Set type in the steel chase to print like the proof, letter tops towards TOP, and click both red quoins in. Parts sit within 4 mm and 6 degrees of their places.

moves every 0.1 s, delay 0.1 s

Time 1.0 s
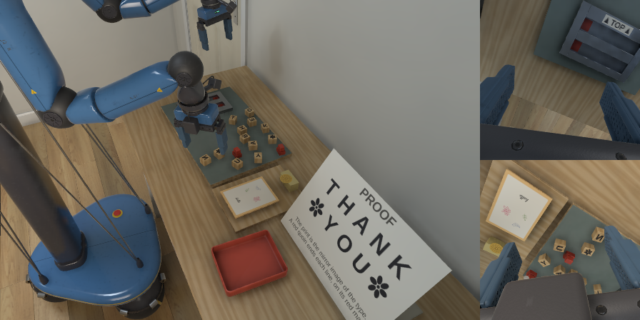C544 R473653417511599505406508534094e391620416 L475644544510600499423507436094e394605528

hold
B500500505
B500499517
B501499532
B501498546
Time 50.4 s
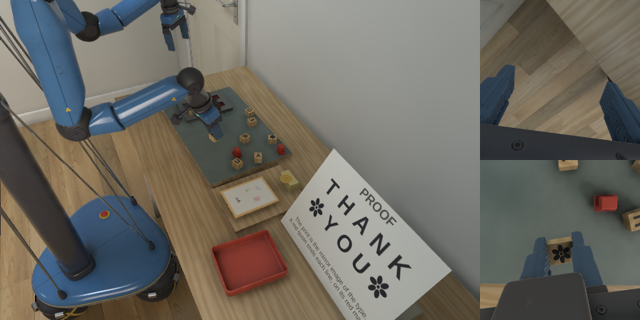C544 R475683469524595517561499421027e388643430 L432666589509600503456507410094e364627542

R476496548503504502500
R476498549504504502500
R477500549505504503500
R476501549505503504500
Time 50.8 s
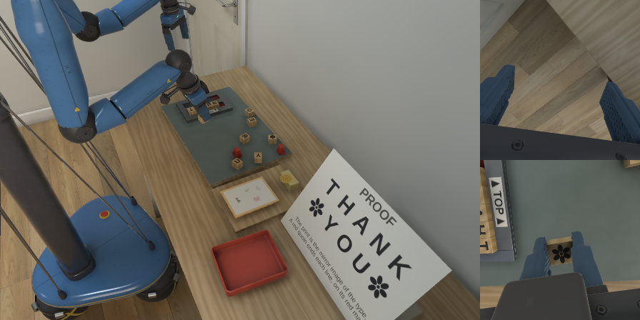C544 R464681490524595519555503416027e390643429 L432666589509600503456507410094e364627542

R476502549504503503500
R476504548504504503500
R477506548504504502500
R478508546502504501500
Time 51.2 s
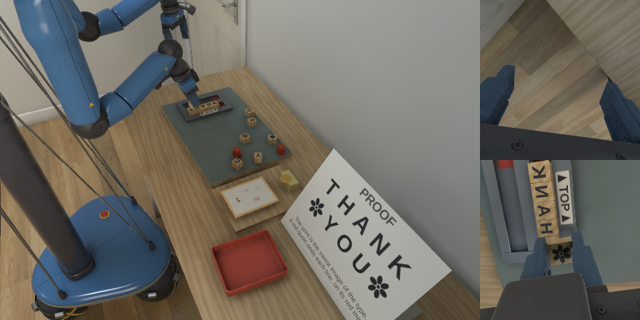C544 R454683512521595523549510414027e396643433 L432666589509600503456507410094e364627542

R483509536501505501500
R488510524501504501500
R494507511
hold
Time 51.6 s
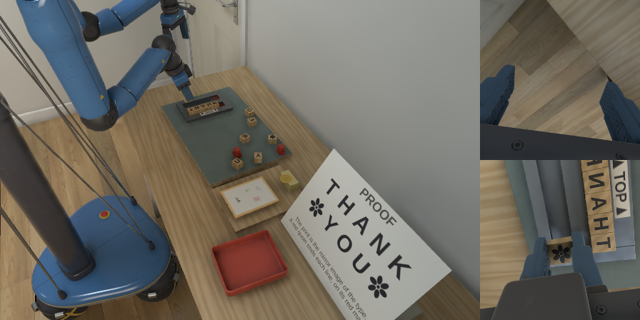C544 R447687526522595523544512411027e399643441 L432666590509600503456507410094e364628542

R500500500
hold
R500501500
R499507500501501499500
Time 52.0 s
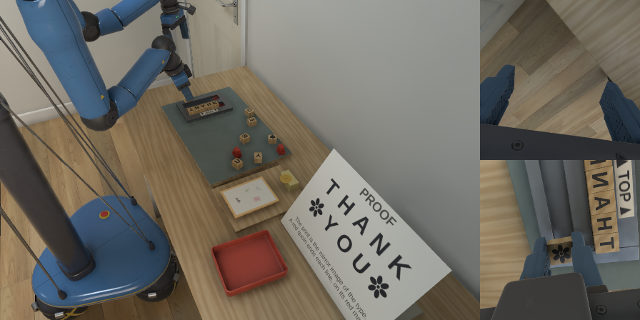C544 R447687526522595524544512411027e400643441 L432666589509600503456507410094e364628542

R499512500501501498500
R499511500
R499508499
R500505498
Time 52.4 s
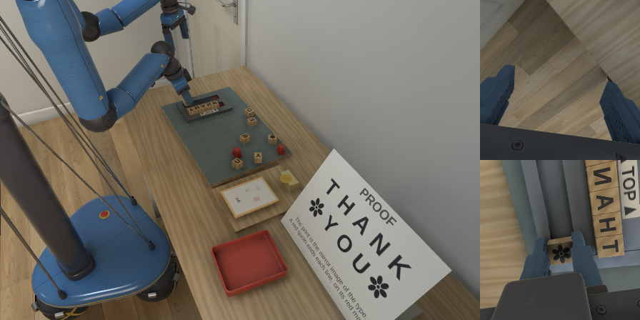C544 R446691526523594524544512411027e399643440 L432666589509600503456507410094e364628542

R501502498
R500502499496500498500
R498503500492500496500
R498504500493500497500
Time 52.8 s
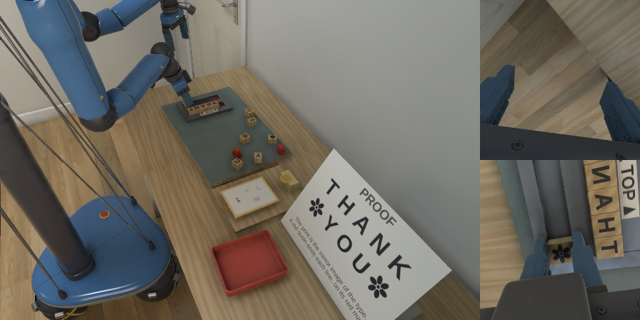C544 R446693525525595520544507410027e399643440 L432666590509600503456507410094e364627542

R498504500495500498500
R498503500
R498501500
R498500499500500500500
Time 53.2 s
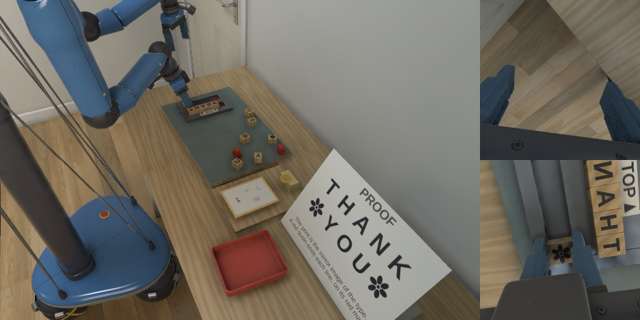C544 R446694526528595514544500410027e400643443 L432666589509600503456507410094e364628542

hold
hold
R500499500500500500500
hold
hold
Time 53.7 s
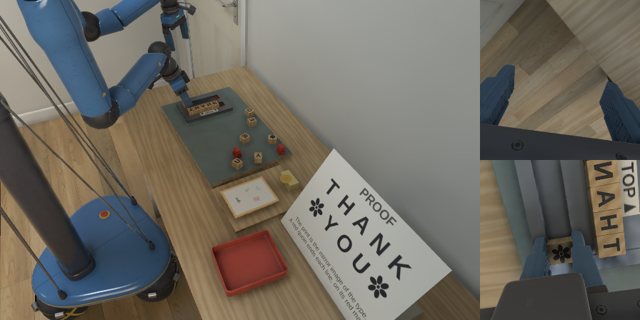C544 R446694526529595514544500410027e400643443 L432666590509600503456507410094e364628542

R499500500
R499500500500500500510
hold
hold
hold
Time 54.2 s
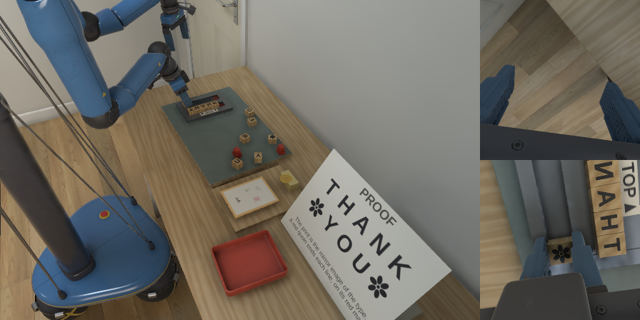C544 R446694526529595514544500410032e399643443 L432666590509600503456507410094e364628542

R500496500
R500486499500500501500
R505478493501502501500
R519478478503505503500
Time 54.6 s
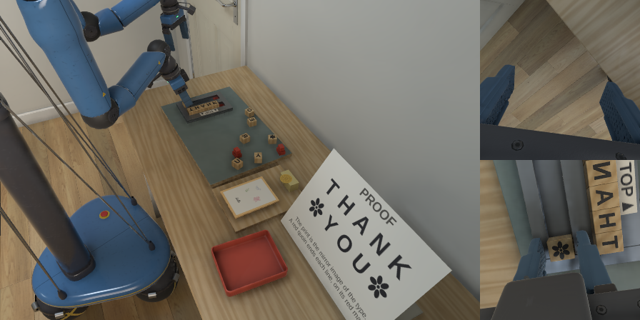C544 R445692525528595514544500410037e400643443 L432666589509600503456507410094e364628542

R531482465504507504500
R536488459504508503500
R538493457503507501500
R539495457502506500500
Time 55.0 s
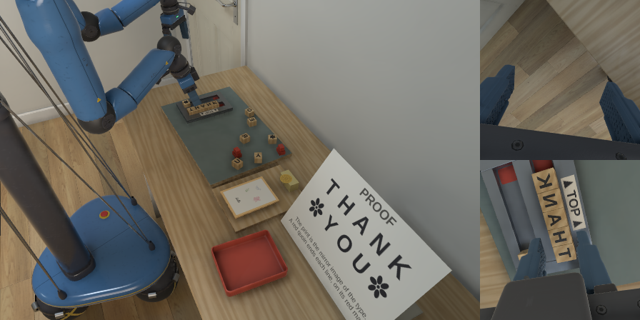C544 R457684512525595517535507407037e398643437 L432666590509600503456507410094e364628542

R539497456500507500500
R539498456499507499500
R540498456498507498500
R540499456497507497500
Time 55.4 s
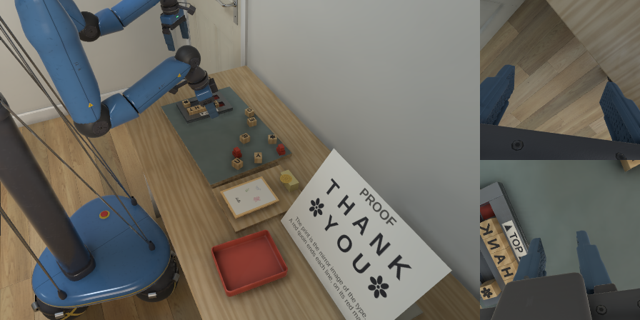C544 R474682492527595516526509404037e397643435 L432666590509600503456507410094e364628542

R540500456497507497500
R540501455496507497500
R541502456496508497500
R541504456496509498500
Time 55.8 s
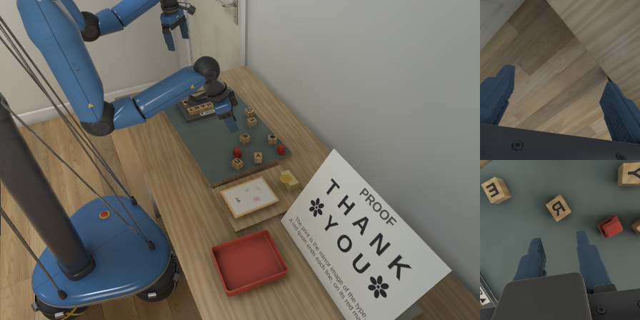C544 R492682472531595509516505401037e402643436 L432666589509600503456507410094e364628542

R537505459497508498500
R528507469498507498500
R518507480499506499500
R509503491
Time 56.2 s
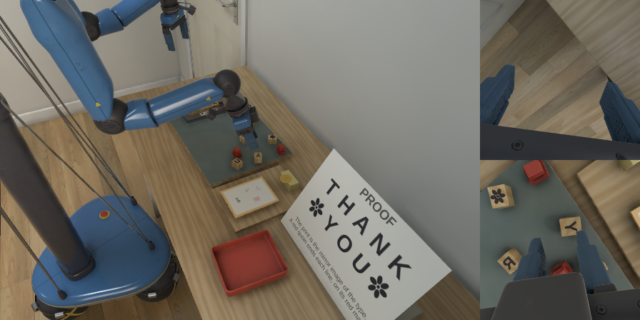C544 R507684455534594502504501400037e410642437 L432666589509600503456507410094e364628542

hold
hold
hold
R503513500
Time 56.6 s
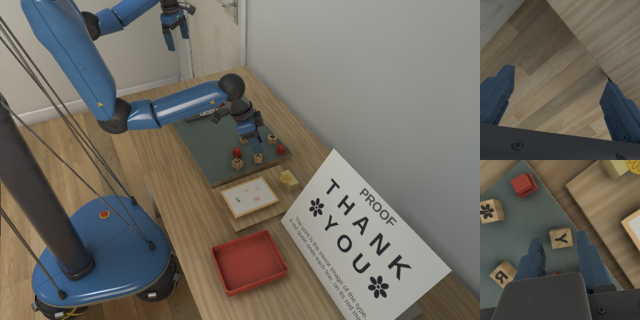C544 R510685453535594501501501400037e412642437 L432666589509600503456507410094e364628542

R506525500499500500500
R505524500
R502517501
R500508500
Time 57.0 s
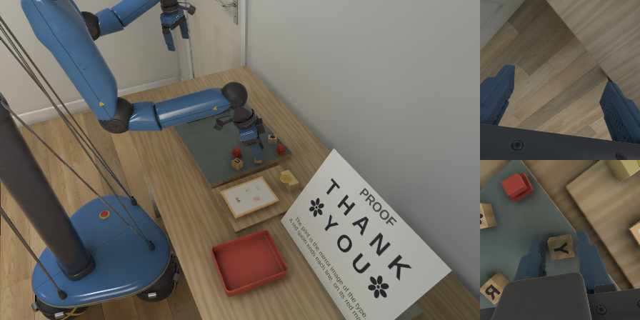C544 R512693453534594500501500400037e413642437 L432666589509600503456507410094e364628542

R499502500
hold
hold
R500500500500500500463
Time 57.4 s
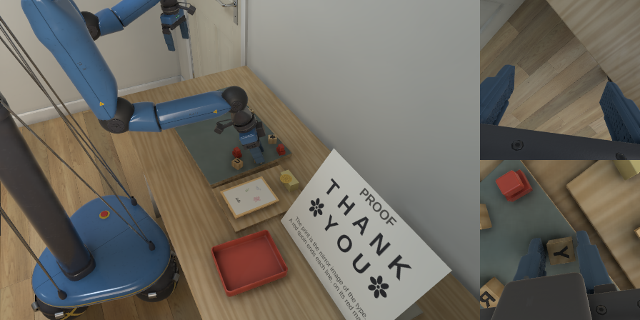C544 R512696453535594500501500400037e413642437 L432666589509600503456507410094e364627542

hold
hold
hold
R500496500
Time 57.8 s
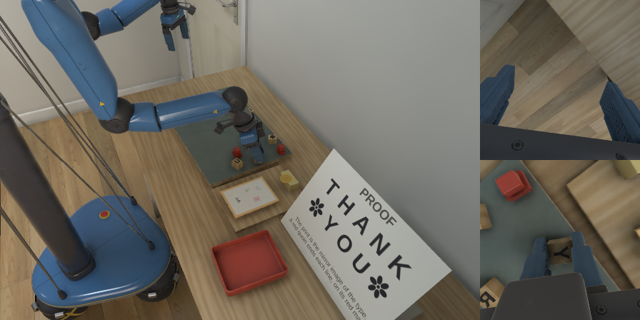C544 R512696453534594500501500400027e413642437 L432666589509600503456507410094e364628542

R500484500
R497472503500499500500
R485471517501496500500
R473477533503492501500
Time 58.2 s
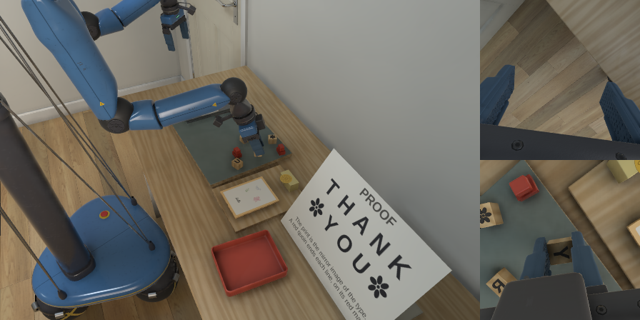C544 R510687455535594501502500400027e413642437 L432666589509600503456507410094e364627542

R466485543503491502500
R463492546504492502500
R463496547504492502500
R463498547504493502500
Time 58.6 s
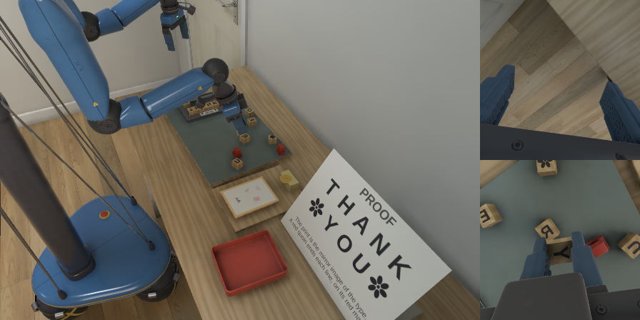C544 R495681473532594509515505401027e406643437 L432666590509600503456507410094e364627542

R463499547504493503500
R463500547504493503500
R463502547503493502500
R463503547503493501500
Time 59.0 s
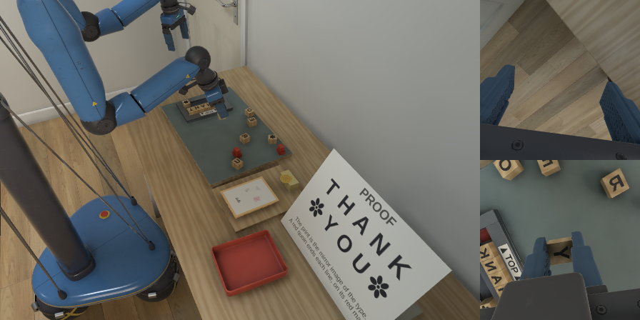C544 R479681494528595517525510404027e401643437 L432666589509600503456507410094e364627542

R463503546503493501500
R463504546502493501500
R463506546501493499500
R465508544501493498500
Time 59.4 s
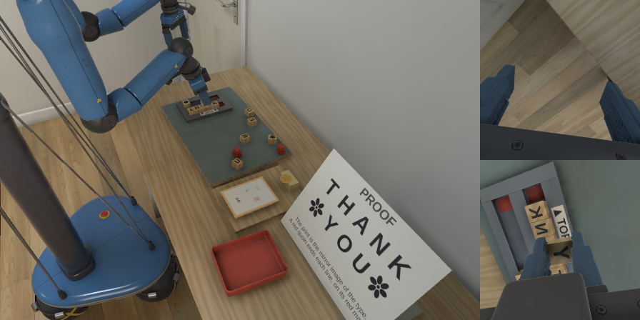C544 R463683515526594522535512407027e400643439 L432666589509600503456507410094e364627542

R473510535501494498500
R481510524501494499500
R490506512501496499500
hold
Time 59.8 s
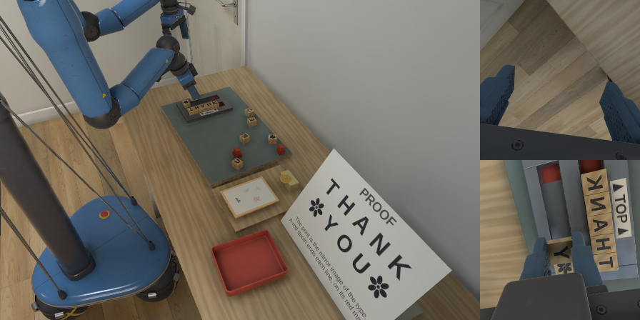C544 R452687528526593525544512411027e401643443 L432666590509600503456507410094e364628542

hold
R500500500
R500501500
R499507500
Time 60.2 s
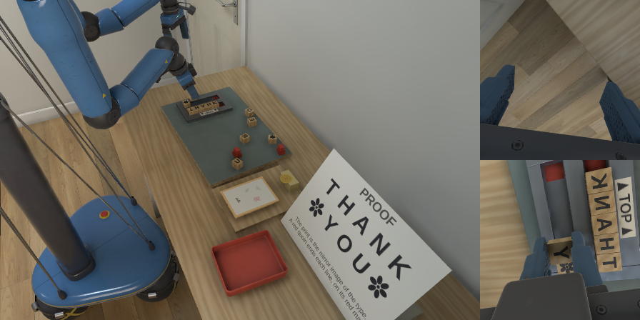C544 R452687528526593526544512411027e401643443 L432666589509600503456507410094e364628542

R499513500500500499500
R499512500
R500508499
R500504499
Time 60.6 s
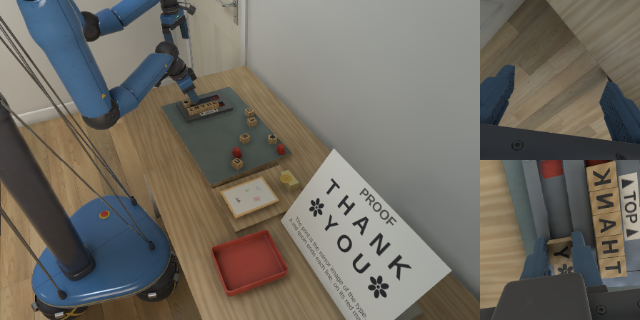C544 R452692528527593526544512411027e400643442 L432666590509600503456507410094e364628542

R500502498
R500502499496500498500
R499503500493500496500
R498504500493500496500
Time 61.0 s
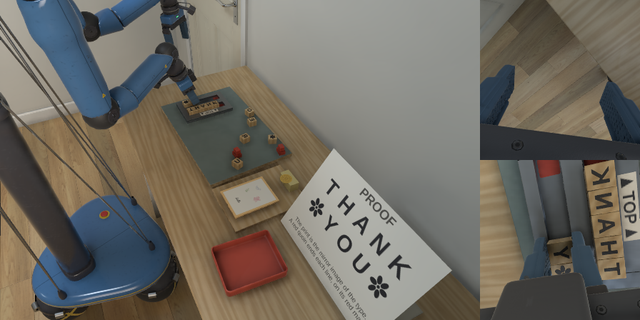C544 R452693528529593522544507411027e400643443 L432666589509600503456507410094e364627542

R498504500495500497500
R498503500497500499500
R498501499
hold
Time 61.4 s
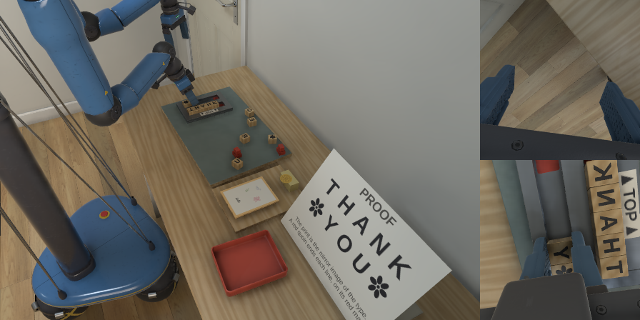C544 R451694528532593516544500410027e401643445 L432666590509600503456507410094e364628542

hold
R499500499500500500510
hold
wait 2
R500498500
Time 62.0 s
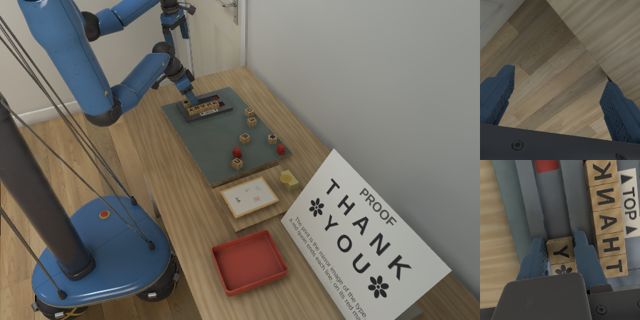C544 R451695528533593516544500410037e401643445 L432666590509600503456507410094e364628542

R500489500
R503479500
R519475495502497503500
R538477490504495505500
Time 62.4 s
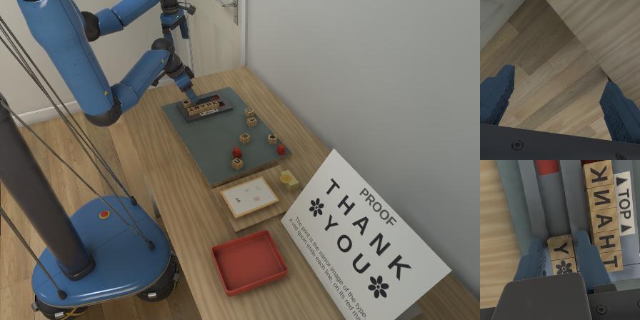C544 R451690528532593516544500410037e401643445 L432666589509600503456507410094e364627542

R550483487504495504500
R554491486503495501500
R555496485500496498500
R556498485498497496500
